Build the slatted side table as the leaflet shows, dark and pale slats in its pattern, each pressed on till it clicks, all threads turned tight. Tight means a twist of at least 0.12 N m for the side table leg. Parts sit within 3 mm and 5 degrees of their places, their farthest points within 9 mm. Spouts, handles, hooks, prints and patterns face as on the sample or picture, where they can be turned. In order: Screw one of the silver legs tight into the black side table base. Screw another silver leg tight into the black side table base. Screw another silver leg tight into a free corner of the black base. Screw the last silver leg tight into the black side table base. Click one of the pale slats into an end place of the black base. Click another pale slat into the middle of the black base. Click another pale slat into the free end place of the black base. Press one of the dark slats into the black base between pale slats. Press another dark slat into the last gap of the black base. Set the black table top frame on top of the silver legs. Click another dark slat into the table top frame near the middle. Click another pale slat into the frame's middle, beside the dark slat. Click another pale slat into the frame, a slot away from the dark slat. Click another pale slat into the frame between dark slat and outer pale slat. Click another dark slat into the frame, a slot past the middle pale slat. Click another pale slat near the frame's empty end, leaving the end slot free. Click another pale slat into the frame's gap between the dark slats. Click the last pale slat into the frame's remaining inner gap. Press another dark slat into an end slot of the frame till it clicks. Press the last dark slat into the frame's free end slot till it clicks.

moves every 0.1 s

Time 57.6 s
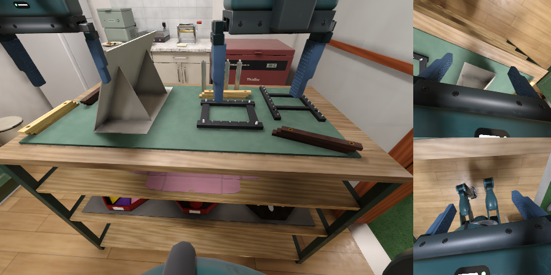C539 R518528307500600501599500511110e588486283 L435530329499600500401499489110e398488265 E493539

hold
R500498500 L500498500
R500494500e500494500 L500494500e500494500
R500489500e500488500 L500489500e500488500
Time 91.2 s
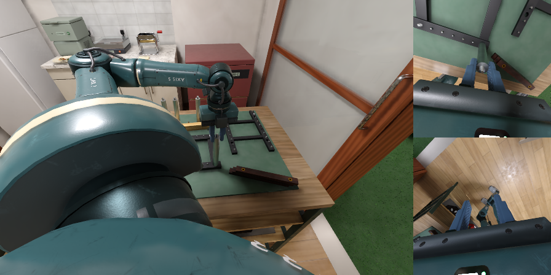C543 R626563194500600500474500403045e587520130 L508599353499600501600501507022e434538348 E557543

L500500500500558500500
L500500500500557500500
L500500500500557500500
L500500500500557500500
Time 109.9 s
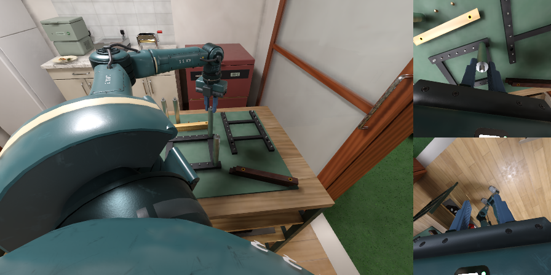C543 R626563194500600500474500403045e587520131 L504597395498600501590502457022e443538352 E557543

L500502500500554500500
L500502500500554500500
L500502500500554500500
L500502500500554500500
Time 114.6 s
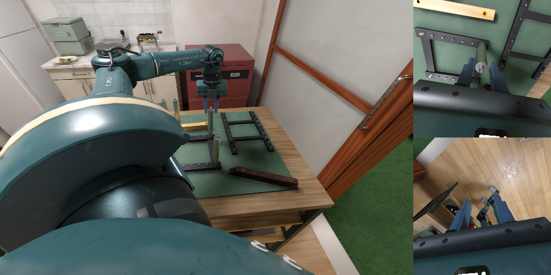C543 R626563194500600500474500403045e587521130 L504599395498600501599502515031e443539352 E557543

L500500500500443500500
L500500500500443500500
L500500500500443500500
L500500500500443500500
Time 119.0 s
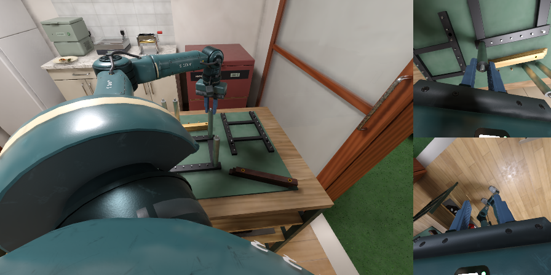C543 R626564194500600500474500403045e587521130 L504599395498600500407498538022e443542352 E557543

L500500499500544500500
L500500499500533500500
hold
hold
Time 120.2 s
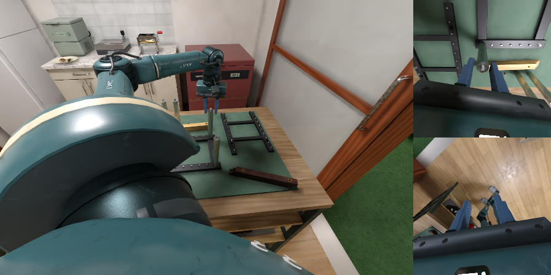C543 R626564194500600500474500403045e587521130 L504599395498600500401498514031e443542352 E557543

L500500500500443500500
L500500500500443500500
L500500500500442500500
L500500500500443500500
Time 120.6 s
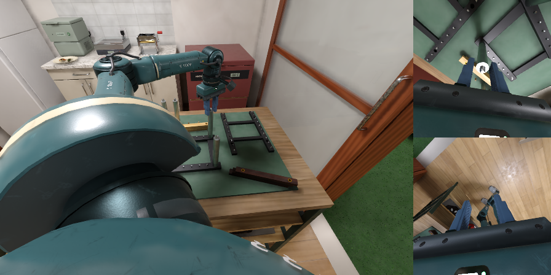C543 R626564194500600500474500403045e587521130 L504599395498600500431499428031e443542352 E557543

L500500500500443500500
L500500500500443500500
L500500500500443500500
L500500500500443500500
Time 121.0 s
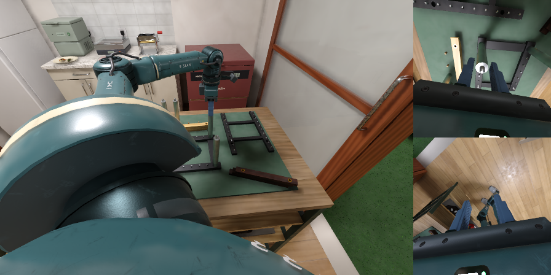C543 R626564194500600500474500403045e587521130 L504600395499600500506500400031e443542352 E557543

L500500500500443500500
L500500500500442500500
L500500500500443501500
L500500500500443501500
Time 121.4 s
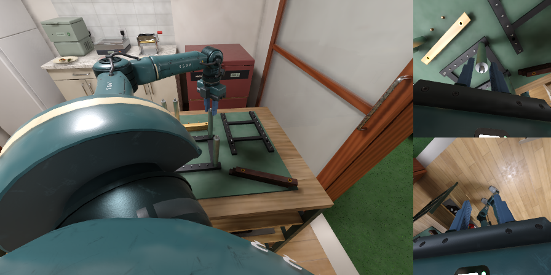C543 R626564194500600500474500403045e587521130 L504599395499600500578501437031e443543352 E557543

L500500500500443500500e500497501
L500500500501443500500
L500500500500443500500
L500501500500443500500
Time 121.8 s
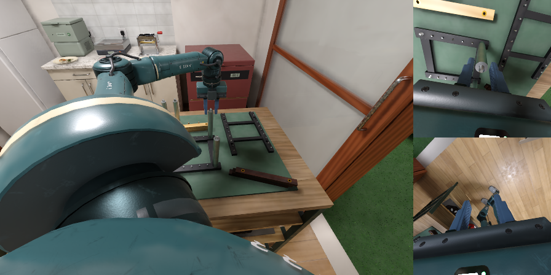C543 R626564194500600500474500403045e587521130 L504600395499600501599501514031e443543352 E557543

L500500500500443500500
L500499500500443500500
L500500500500443500500
L500500500500443500500
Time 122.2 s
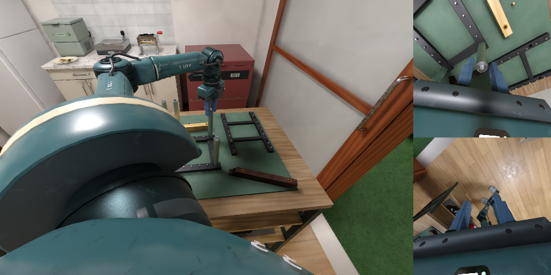C543 R626564194500600500474500403045e587521130 L504600395498600501556500583031e443543352 E557543

L500500500500443500500
L500500500499442500500
L500500500499446500500
L500500500500466500500
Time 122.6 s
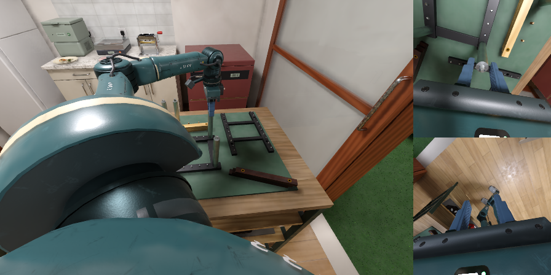C543 R626564194500600500474500403045e587521130 L504600395498600500478500598031e443543352 E557543

L500500500500487500500
hold
hold
L500500500500503500469
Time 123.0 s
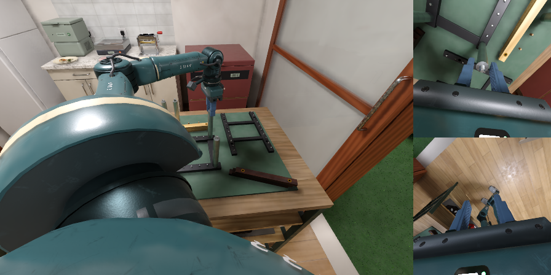C543 R626564194500600500474500403045e587521130 L504600395499600500467499594031e443543352 E557543

L500500500500508500500
L500500500500526500500
L500500500500545500500
L500500500500555500500
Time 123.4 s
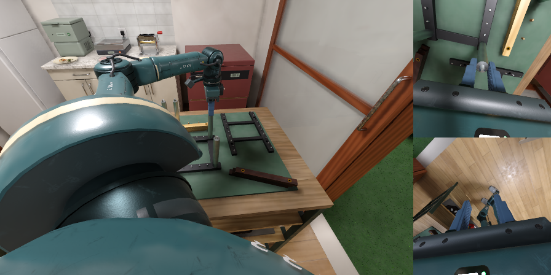C543 R626564194500600500474500403045e587521130 L504600395498600500502500600022e443543352 E557543

L500500500500558500500
L500500500500558500500
L500500501500557500500
L500500501500557500500
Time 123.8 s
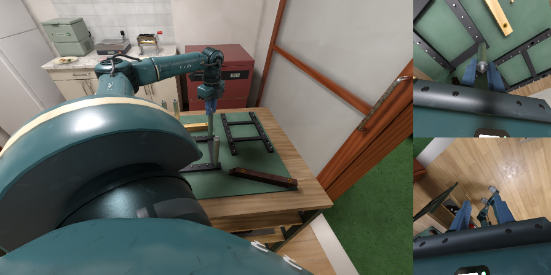C543 R626564194500600500474500403045e587521130 L504600395498600500576501565022e443543352 E557543

L500500501500557500500
L500500501500558500500
L500500501500558500500
L501500501500557500500
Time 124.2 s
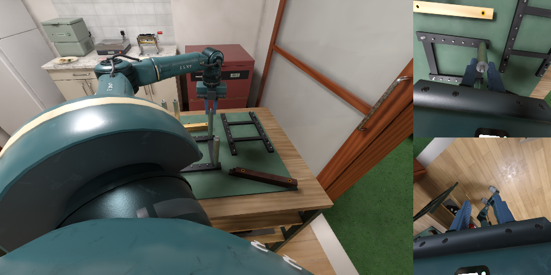C543 R626564194500600500474500403045e587521130 L504600395498600501600502498022e443544352 E557543

L501500501500557500500
L501500501500558499500
L501500501500555499500
L501500501500542500500
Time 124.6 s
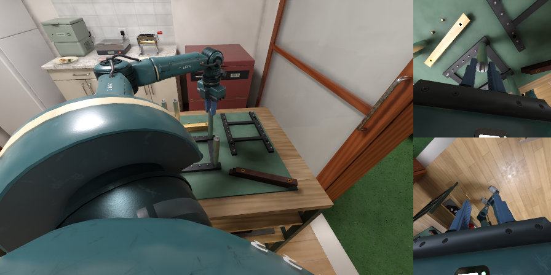C543 R626564194500600500474500403045e587521130 L503600395498600501559502419022e443544352 E557543

L501500501500528500500
L501500501500521499500
L501500501500519499500
L502500500500519500500
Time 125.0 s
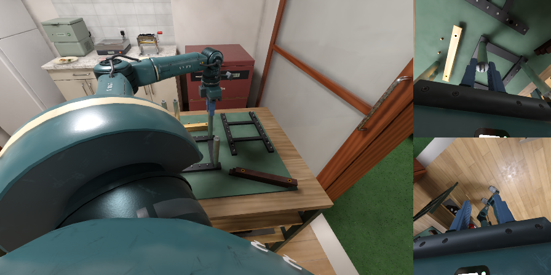C543 R626564194500600500474500403045e587521130 L503600395498600501527501404022e443544352 E557543

L502500500500521500500
L502500500500534500500
L501500500500548500500
L501500500499556500500
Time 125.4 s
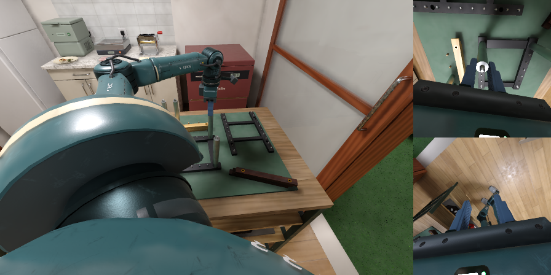C543 R626564194500600500474500403045e587521130 L503600395498600501479501402022e443544352 E557543

L501500500499557500500e501497502
L502500500499557500500
L501500500499558500500
L501500500499558500500
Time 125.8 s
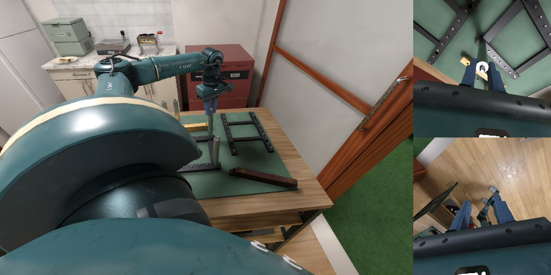C543 R626564194500600500474500403045e587521130 L503600395498600501414499450022e443543352 E557543

L501500499499557500500
L501500499500557500500
L501500499500557500500
L501500500499557500500
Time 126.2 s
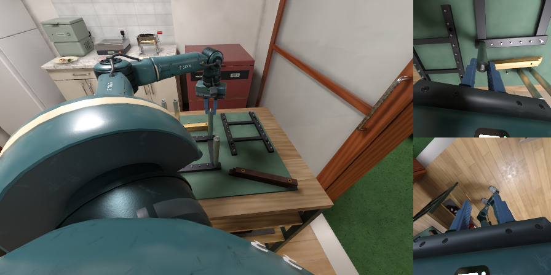C543 R626564194500600500474500403045e587521130 L504600395498600501405498530022e443543352 E557543

L500500500499554500500
L500500499500535500500
L500500500500513500500
L500500500
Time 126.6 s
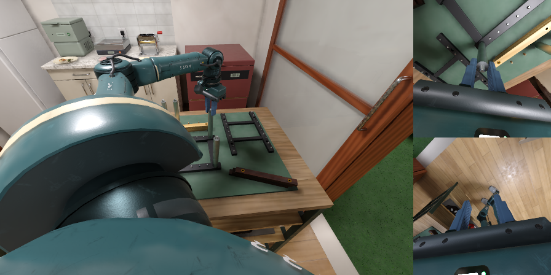C543 R626564194500600500474500403045e587521130 L504600395498600500432498573022e443543352 E557543

hold
L500500500500499500510
L500500500500497500509
L500500500500491500500
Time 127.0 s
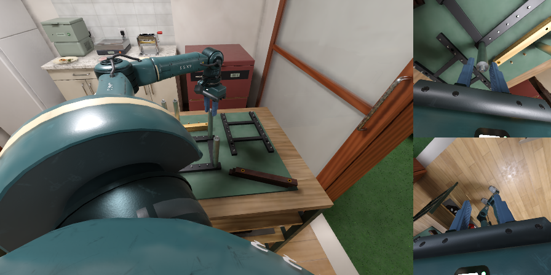C543 R626564194500600500474500403045e587521130 L504600395498600500430498572031e443543352 E557543

L500500500500475500500
L500500500500460500500
L500500500500452500500
L500500500500451500500
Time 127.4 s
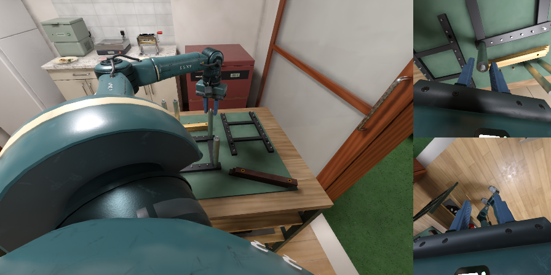C543 R626564194500600500474500403045e587521130 L504600395498600500405498530031e443544352 E557543

L500500500500450500500
L500500500500451500500
L500500500500451500500
L500500500500450500500
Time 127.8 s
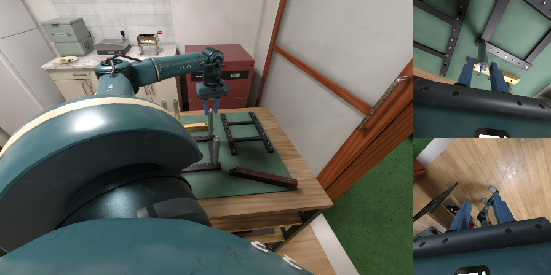C543 R626564194500600500474500403045e587521130 L504600395498600500408499460031e443544352 E557543

L500500500500450500500
L500500500500450500500
L500500500500450500500
L500500500500451500500e498497500
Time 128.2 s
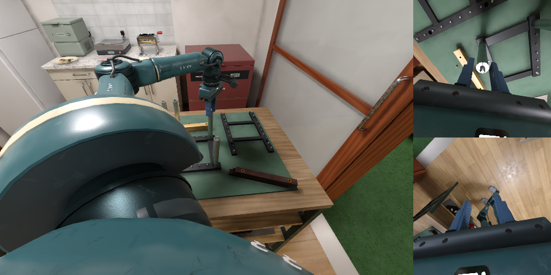C543 R626564194500600500474500403045e587521130 L504600395498600500459500409031e443544352 E557543

L500500500500451500500
L500500500500454500500
L500501500500470500500
L500500500
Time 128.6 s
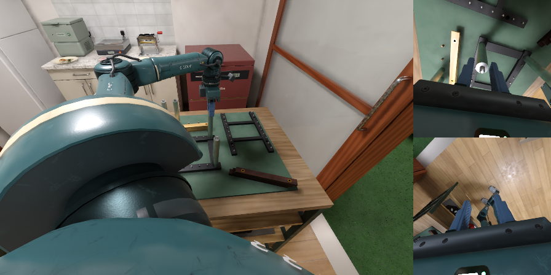C543 R626564194500600500474500403045e587521130 L504600395499600500518500402031e443543352 E557543

hold
hold
L500500500500502500469
L500500500500507500500
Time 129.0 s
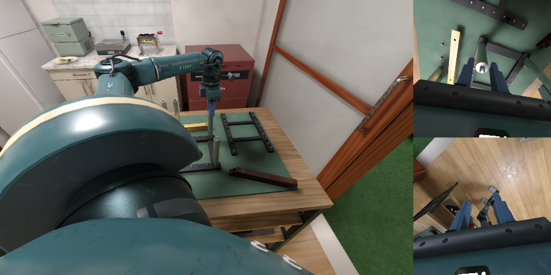C543 R626564194500600500474500403045e587521130 L504600395499600500519501402031e443543352 E557543

L500500500500523500500
L500500500500539500500
L500500500500547500500
L500500500500549500500
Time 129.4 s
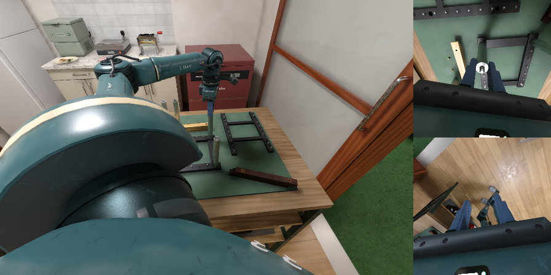C543 R626564194500600500474500403045e587521130 L504600395499600500471500404022e443544352 E557543

L500500500500549500500
L500500501500550500500
L500500501500549500500
L500500501500547500500
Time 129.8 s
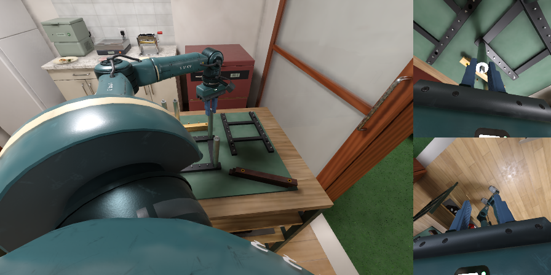C543 R626565194500600500474500403045e587521130 L504600395498600500415499447022e443544352 E557543

L500500501500540500500
L500500501500532500500
L500500501500525500500
L501500500500521500500
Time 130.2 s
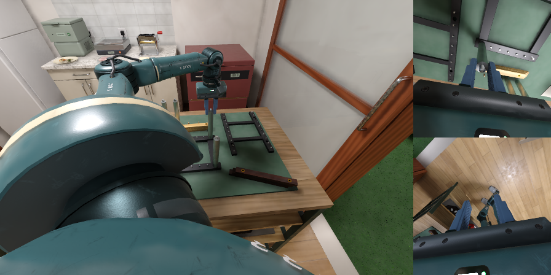C543 R626564194500600500474500403045e587521130 L503600395498600500401498488023e443544352 E557543

L501500500500516500500
L501500500500512500500
L501500500500507500500
hold
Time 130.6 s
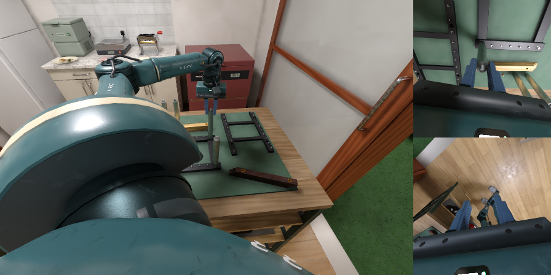C543 R626564194500600500474500403045e587521130 L504600395498600500400498509022e443544352 E557543

hold
L500500500500501499514
hold
L500500500500500500500
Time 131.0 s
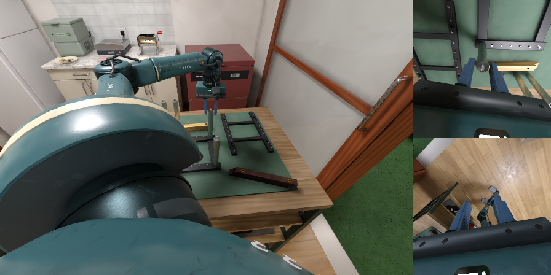C543 R626565194500600500474500403045e587521130 L504600395499600500401499510034e443544352 E557543

hold
hold
hold
Le499496501
